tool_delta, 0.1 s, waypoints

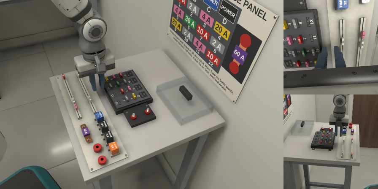R -117 565 565, 0 100 0, -90 0 -44, 15. Camera 626, 4 73 68, 100 -5 0

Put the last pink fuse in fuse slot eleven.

R518568502499500499500
